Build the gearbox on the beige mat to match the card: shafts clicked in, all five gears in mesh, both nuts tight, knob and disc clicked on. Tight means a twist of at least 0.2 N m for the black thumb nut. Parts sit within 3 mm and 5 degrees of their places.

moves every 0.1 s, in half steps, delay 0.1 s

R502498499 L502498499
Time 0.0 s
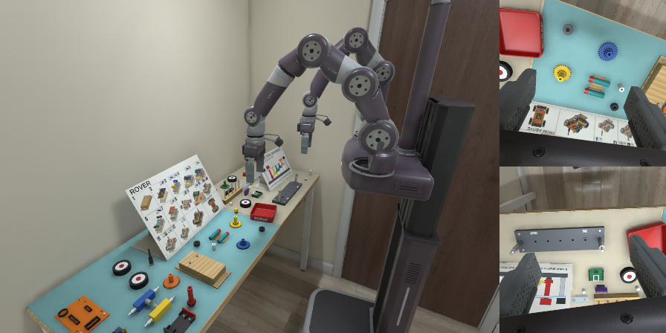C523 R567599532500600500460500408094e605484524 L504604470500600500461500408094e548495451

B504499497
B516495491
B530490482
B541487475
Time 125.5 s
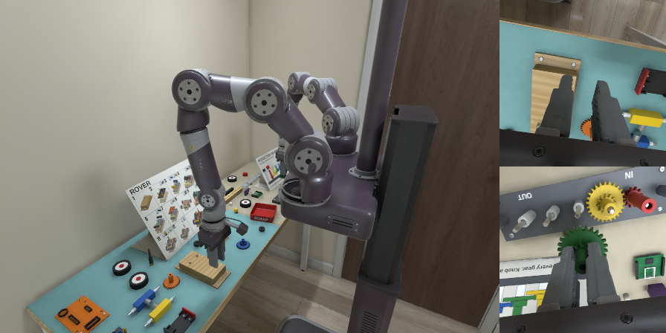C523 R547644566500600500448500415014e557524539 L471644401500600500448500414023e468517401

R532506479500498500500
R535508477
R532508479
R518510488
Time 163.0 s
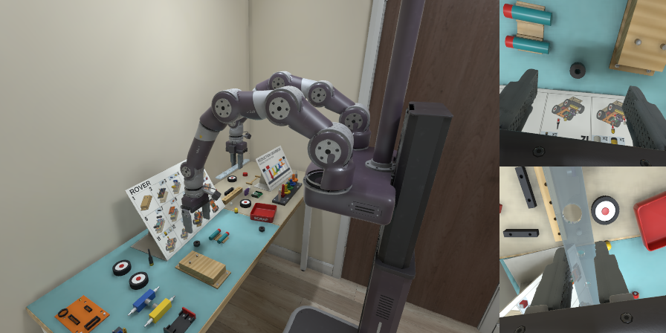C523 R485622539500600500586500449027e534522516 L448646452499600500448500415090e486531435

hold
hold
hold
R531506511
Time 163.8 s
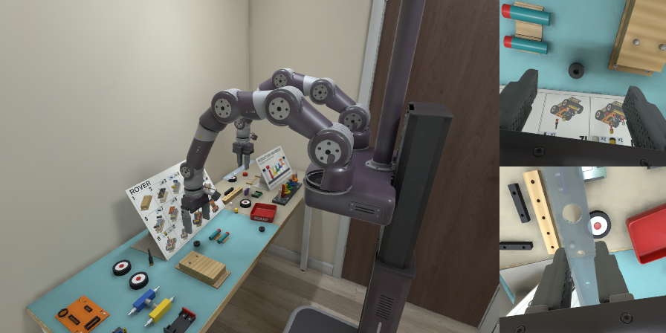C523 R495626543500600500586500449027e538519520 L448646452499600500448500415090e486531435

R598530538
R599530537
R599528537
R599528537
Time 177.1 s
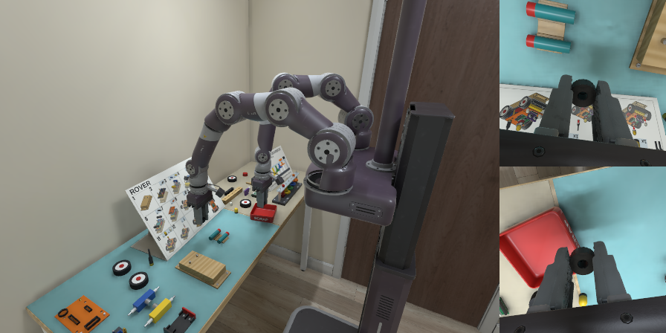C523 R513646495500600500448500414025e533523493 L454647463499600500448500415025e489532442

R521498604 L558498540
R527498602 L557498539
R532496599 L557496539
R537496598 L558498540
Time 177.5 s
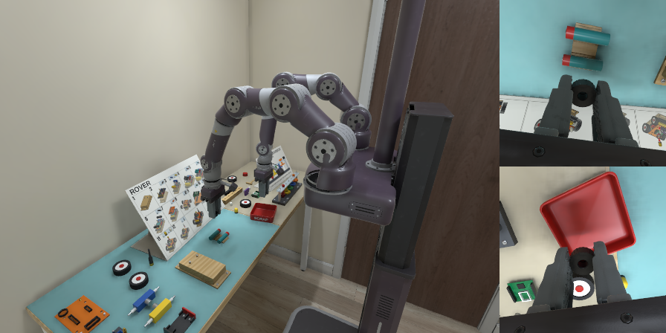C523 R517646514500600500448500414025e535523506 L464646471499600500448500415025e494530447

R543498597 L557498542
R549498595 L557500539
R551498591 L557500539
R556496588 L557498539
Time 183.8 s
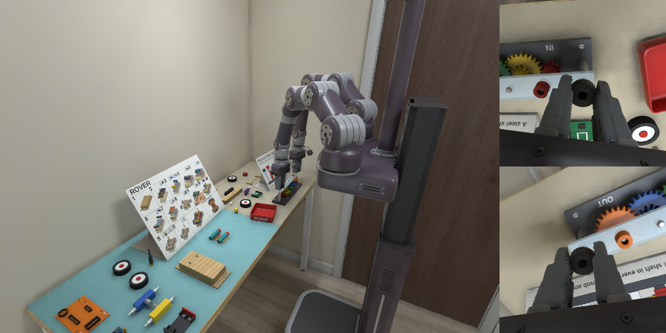C523 R570651588500600501418501443025e580527571 L538652537500600501416500446025e549535500

R501500497500600500500 L501502497500608500500
R501500497501600502500 L501502497500608500500
R501500497501600502500 L501502497500608500500
R501500497501598502500 L501502497500608500500
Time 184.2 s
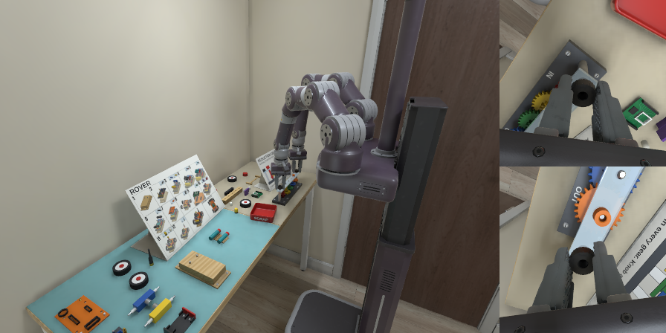C523 R569651587500600500400500505025e580527571 L538652537500600501401500514025e549535500

R499500498501600502500 L501502497500610500500
R501500497501602502500 L501502497500610500500
R501500497501600502500 L501502497500608500500
R501500497501592502500 L501502497500600500500
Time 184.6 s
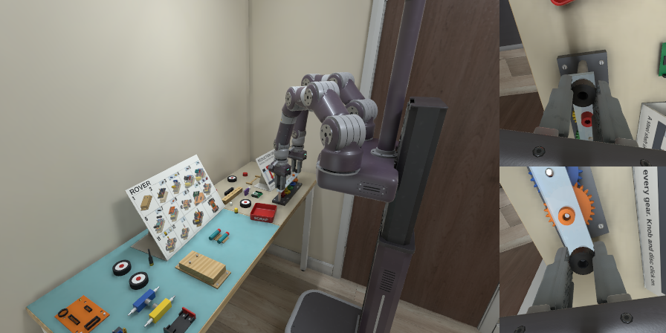C523 R569651588500600500431500572025e580527571 L538652537500600500443500582025e548535500

R501500497501570502500 L501502497500576500500
R501500497503548501500 L501502497500550500500
R501500497503536501500 L501502497500538500500
R501500497501532502500 L502502496500536500500
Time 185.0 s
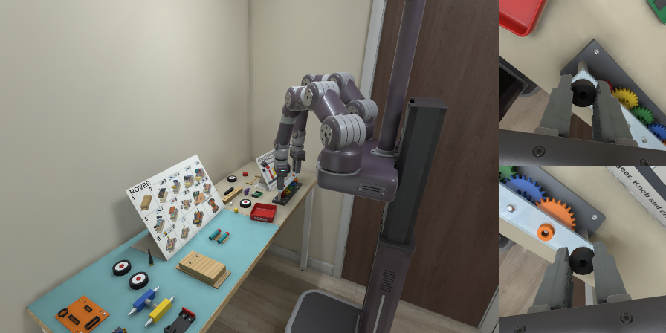C523 R569651588500600500481500598025e580527571 L538652537500600500501500600025e548535500

R501500497500532500500 L502502496500536500500
R501500497500532500500 L502502496500534500500
R501500497501532502500 L502502496500534500500
R501500497501534502500 L502502496500536500500
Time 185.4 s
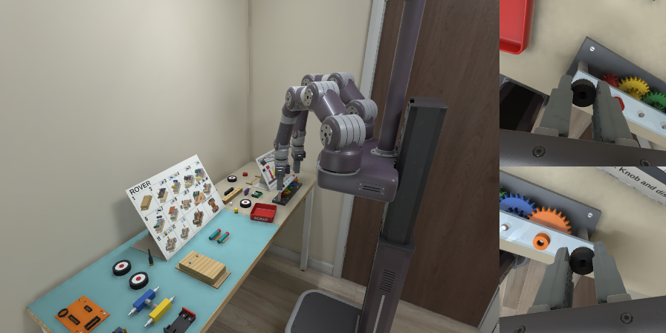C523 R569651588500600500502500600025e580527571 L538652537500600500524500597025e549535500

R502500496500532500500 L502502496500536500500
R502500496502532499500 L502502496500536500500
R502500496502532499500 L502502496500536500500
R502500496500540500500 L502502496500542500500
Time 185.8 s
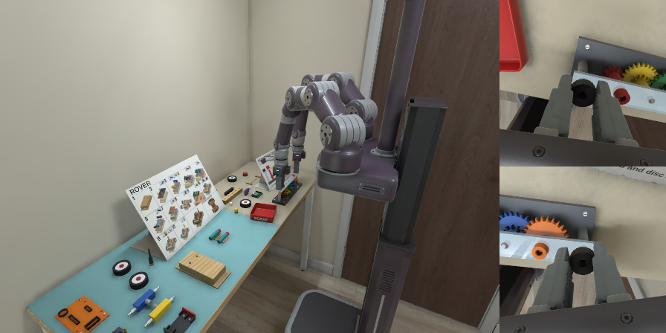C523 R569651588500600500527500596025e580527571 L538652537500600500550500587025e549535500

R502500496500564500500 L502502496500568500500
R502500496500576500500 L502502496500584500500
R502500496500552500500 L502502496500556500500
hold
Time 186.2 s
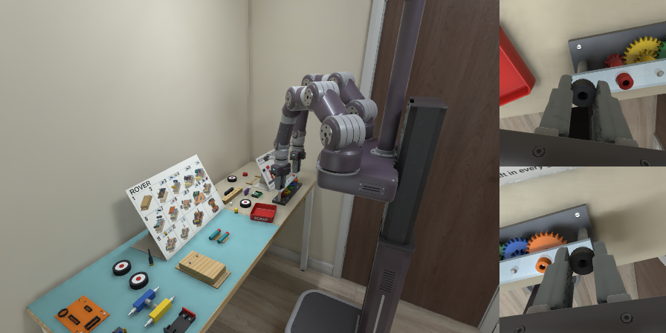C523 R569651588500600500569500573025e580527570 L538652537500600500587500550025e549535500

L502502496500502500500
hold
R501498497500500500500 L501498497
hold
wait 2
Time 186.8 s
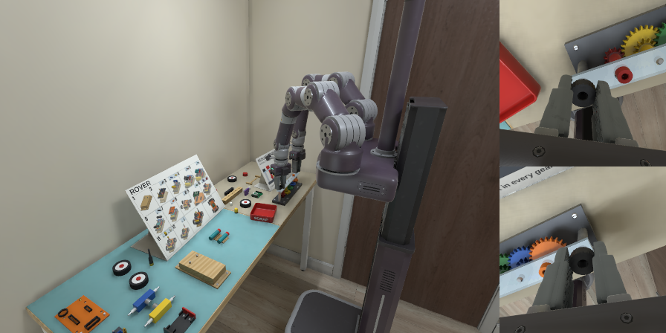C523 R569651588500600500572500570025e580527570 L538652537500600500588500547025e549535500

R501498497500452500515 L501500497500454500514
R502500496500406500508 L502502496500408500508
R502500496500390500500 L502502496500390500500
R501498497500390500500 L501500497500388500500
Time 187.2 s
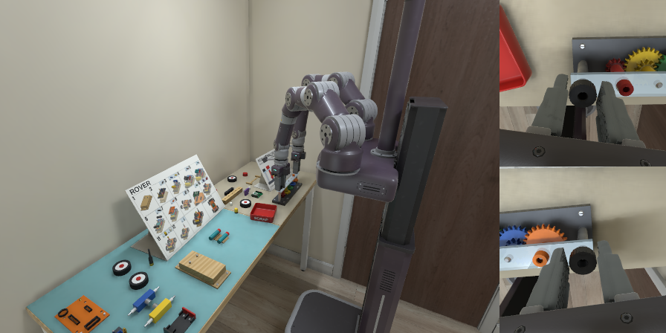C523 R569651588500600500524500597033e580528571 L538652536500600500551500586033e549536500

R499498498500390500500 L501498497501390502500
R501498497500390500500 L501498497501390502500
R501498497500390500500 L501498497500390500500
R502498499500390500500 L501498497500390500500
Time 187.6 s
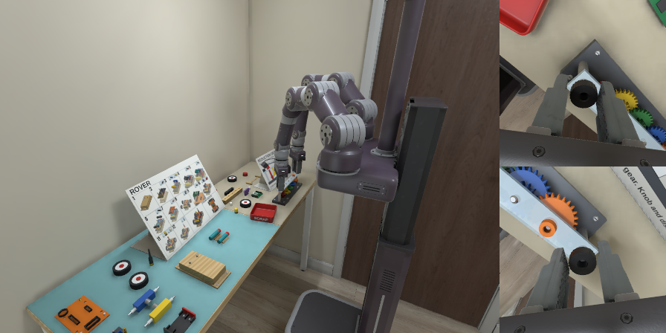C523 R569651588500600500453500588033e580527571 L538652536500600501480499598033e549536500

R501498497500392500500 L501498497500392500500
R502498496500390500500 L501498497500390500500
R502498496500390500500 L501498497500390500500
R501498497500392500500 L501498497500392500500
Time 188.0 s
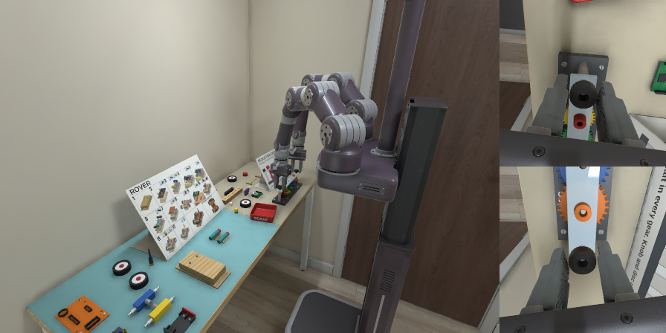C523 R569651588500600500401500515033e580527571 L538652536499600500410499543033e549536500

R501498497502390499500 L501498497500390500500
R501498497502390499500 L501498497502390499500
R501498497499390498500 L501498497502390499500
R501498497499390498500 L501498497500390500500
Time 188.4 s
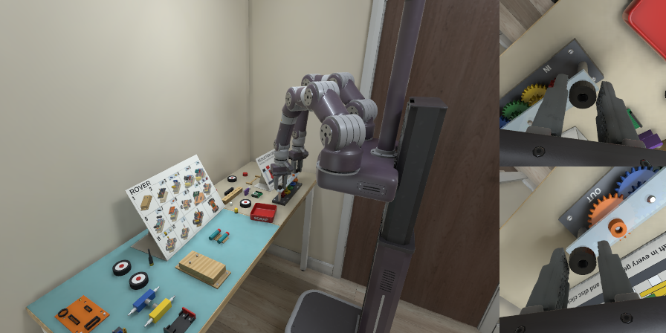C523 R569652588500600500422500437033e580527571 L538652536500600501408500462033e549536500

R500498500500390500500 L500498500500390500500
R502498499500390500500 L502500499500390500500
R501498497502390499500 L501500497500390500500
R501498497502390499500 L501498497500390500500
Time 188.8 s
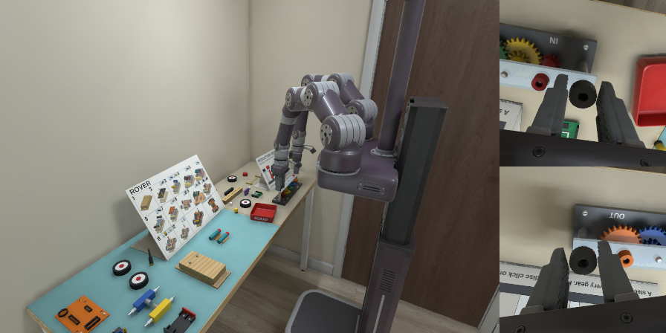C523 R569652588500600500484500401033e580527571 L538653537500600500457500410033e549536500

R501496497500392500500 L501498497502390499500
R501496497500390500500 L501498497503390501500
R501498497500390500500 L501498497501390502500
R501498497500390500500 L501498497500392500500
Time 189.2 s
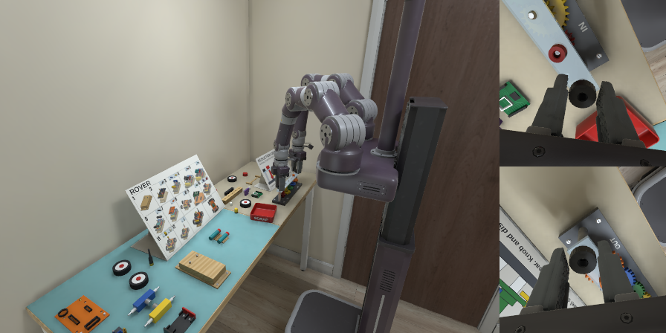C523 R569651588500600500562500422033e579527572 L538652537500600501538501407033e549536500

R501498497502390499500 L501498497500390500500
R501498497502390499500 L501498497500388500500
R501498497500390500500 L501498497500390500500
R502498499500398500467 L501498497500398500467
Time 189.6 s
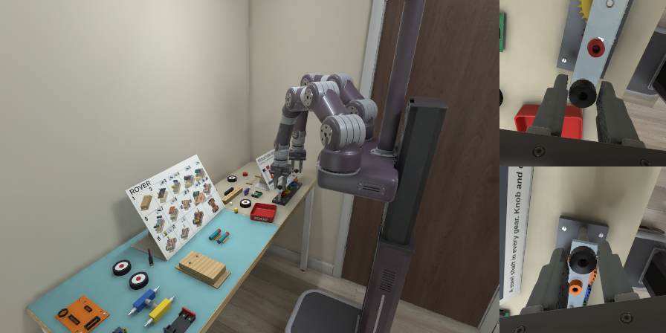C523 R569651588500600501600500494033e579527572 L538652537500600500594500466033e549536500

R502498499500438500500 L502498499501438502500
R501498497500478500500 L502498499501478502500
hold
hold
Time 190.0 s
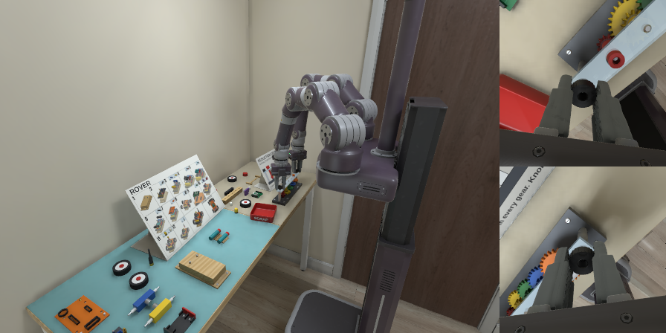C523 R569652588500600501595500532024e579527572 L538652536500600500600500505025e549536500

hold
R501498497500546500500 L501498497500548500500
R501498497500594500500 L501498497500594500500
R501498497500608500500 L501498497500608500500
R501498497500608500500 L501498497500608500500
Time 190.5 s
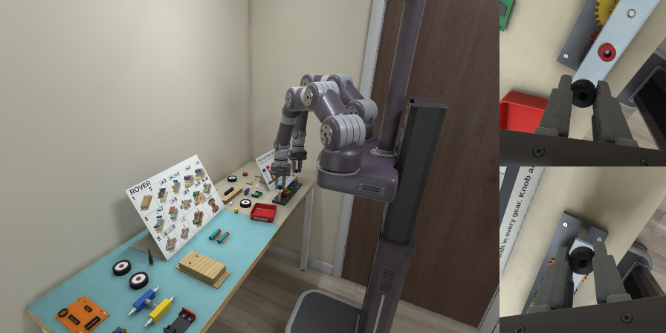C523 R569652588500600500599500487024e579527572 L538652537500600500592500460025e549536500

R501498497500610500500 L502498499500610500500
R501498497501610502500 L502498499500610500500
R501498497501610502500 L501498497500610500500
R501498497500610500500 L502498496500610500500
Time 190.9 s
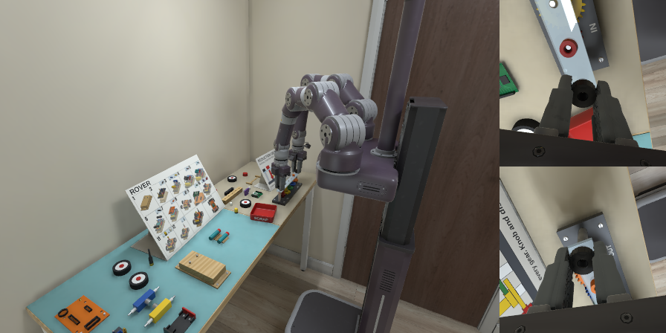C523 R569652588500600500566500425024e579527572 L538652537499600500542501409025e549536500

R501498497501612502500 L502498496500612500500
R501498497501612502500 L502498496500612500500
R501498497501610502500 L502498496500610500500
R501498497501610502500 L502498496500610500500
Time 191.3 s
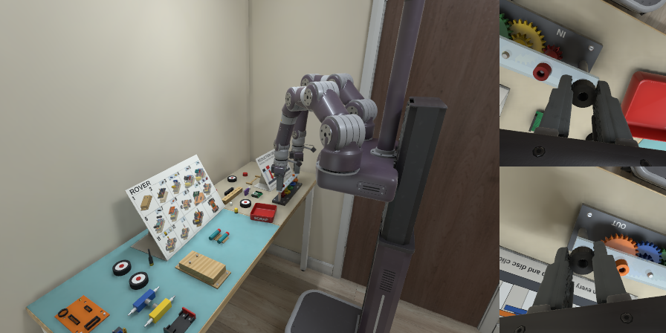C523 R569652588500600500479500402024e579527572 L538652537500600501452500412025e549536500

R501498497501612502500 L502498496500612500500
R501498497500610500500 L502498496500610500500
R501498497500612500500 L502498496500610500500
R501498497503610501500 L502498496498608501500
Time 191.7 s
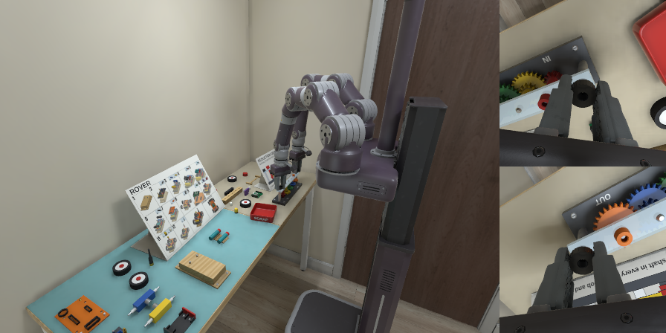C523 R569652588500600500413500450024e579527572 L538653537500600501403500476025e549536500

R501498497503612501500 L501498494498612501500
R501498497500610500500 L499498496500612500500
R501498497500608500500 L499498496500610500500
R501498497501606502500 L499498496500606500500
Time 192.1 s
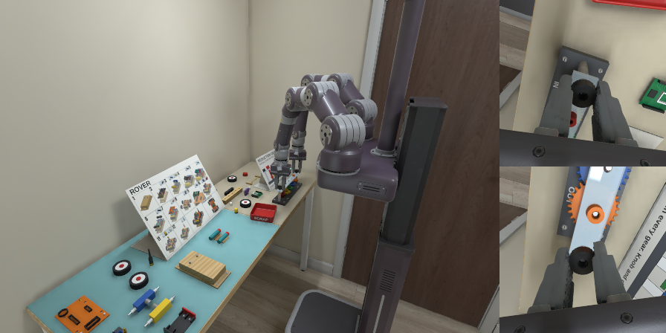C523 R569652588500600500405500530024e579527571 L538653537500600501417500556025e548536500

R501498497501580502500 L499498496500580500500
R501498497500550500500 L499498496500550500500
R501498497500540500500 L499498496500540500500
R501498497501538502500 L499498496500536500500
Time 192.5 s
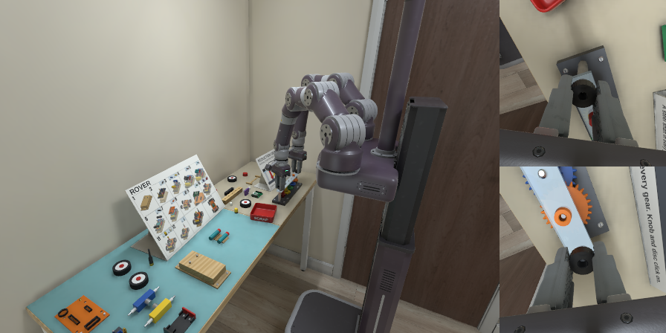C523 R569652588500600500431500573024e580528571 L538653537500600501455500589025e548536500

R501498497501536502500 L499498496500536500500
R501498497502536499500 L499498496500536500500
R501498497502536499500 L501498497500536500500
R501498497501536502500 L499498496500536500500
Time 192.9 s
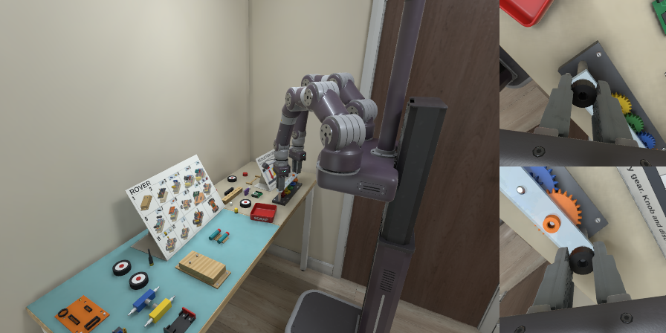C523 R569652588500600500454500589024e579528571 L538653537500600501481500598025e548536500

R501498497501536502500 L501498497500536500500
R501498497500536500500 L501498497500536500500
R501498497500536500500 L501498497501536502500
R501498497501542502500 L501498497501540502500
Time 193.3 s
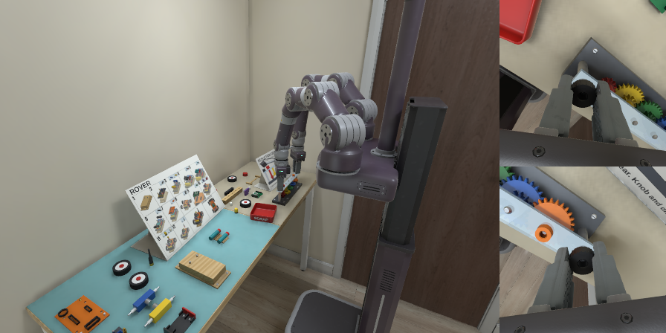C523 R569652588500600500481500598024e580528571 L538653537500600500509500600025e548536500

R501498497501566502500 L501498497500566500500
R501498497502594499500 L501498497500596500500
R501498497502608499500 L501498497500608500500
R501498497501604502500 L501498497500604500500
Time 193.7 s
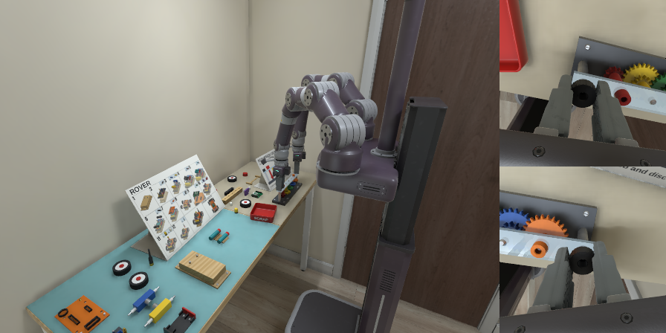C523 R569652588500600500530500596024e580528571 L538653537500600500555500583025e549536500

R501498497501566502500 L501498497500566500500
hold
hold
R501498497502500499500 L501498497500500500500
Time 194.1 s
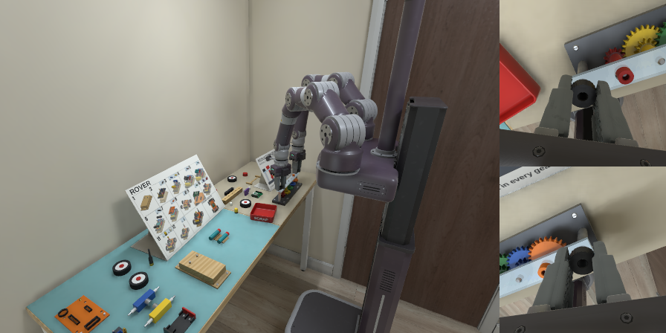C523 R569652588500600500572500570024e580528571 L538653537500600500588500547025e549536500

hold
hold
R501498497500454500515 L501498497500454500515
R501498497500408500509 L501498497500408500508
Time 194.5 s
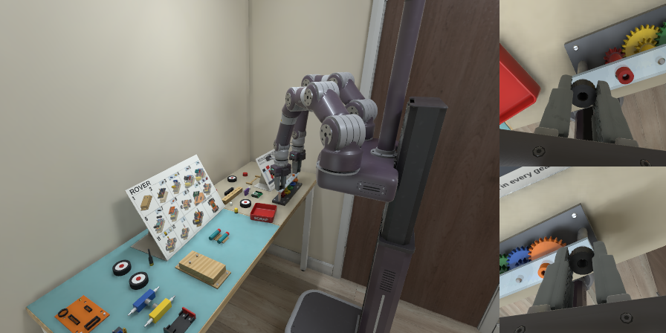C523 R569652588500600500569500572024e580528571 L538653537500600500586500550027e549536500

R501498497502390499500 L501498497500390500500
R501498497502390499500 L501498497500388500500
R501496497500388500500 L501498497500388500500
R502498499500390500500 L501498497500390500500
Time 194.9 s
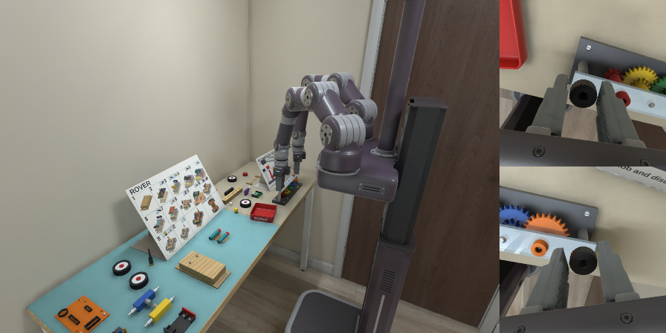C523 R569652588500600501505499600033e580528571 L538653537500600500532500595033e548536500

R502498499500390500500 L501500497500390500500
R501498497500390500500 L501500497500390500500
R501498497500390500500 L501498497500390500500
R501498497500390500500 L501498497500390500500
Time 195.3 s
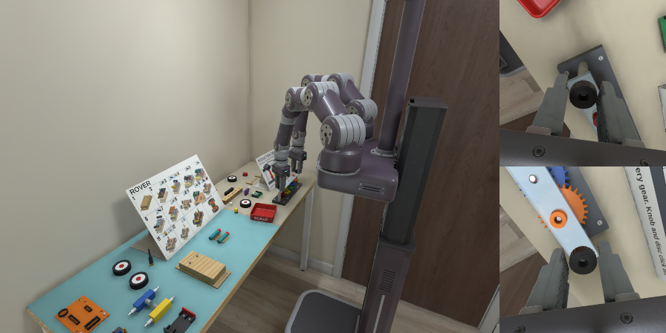C523 R569652588500600501429500571033e580527571 L538653536500600501452499588033e548536500

R501498497499390498500 L502498499500390500500
R501498497501390497500 L502498499500388500500
R501496497500390500500 L501498497500390500500
R501496497500390500500 L501498497500390500500
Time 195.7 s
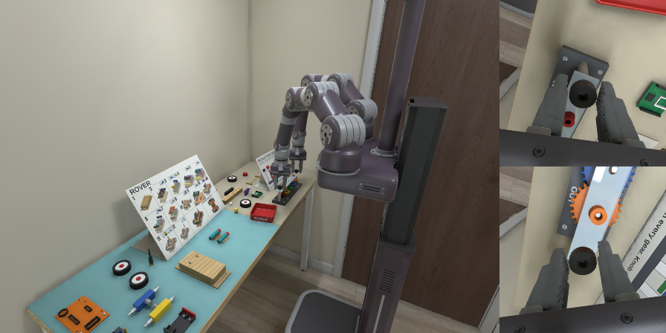C523 R569652588500600501401500485033e579527572 L538653537500600501401500513033e549536500

R502498499500388500500 L501498497500388500500
R501498497500390500500 L501498497500390500500
R501498497500390500500 L501498497500390500500
R501498497501390497500 L501498497500392500500
